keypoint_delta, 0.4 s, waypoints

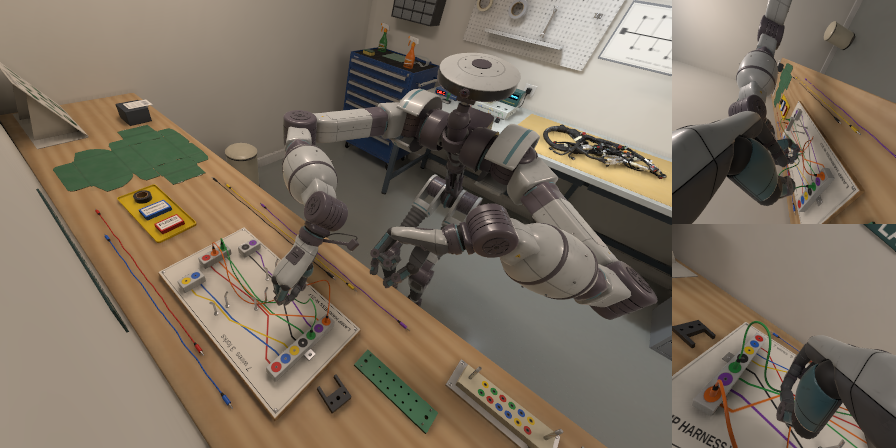R -42 691 461, -3 100 -3, -68 -4 -73, 0, tips 24 50 134, 28 64 135, 9 55 78. L 172 552 447, -49 79 -37, 72 13 -68, 9, tips 21 -37 153, 23 -79 155, 8 -54 93. Base. Camera 777, 7 67 74, 99 -11 0

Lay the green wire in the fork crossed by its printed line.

R511536563504499505498499498t505523485i505480486m500500500 L500500500503501497497500503t500500500i499500500 B500500500
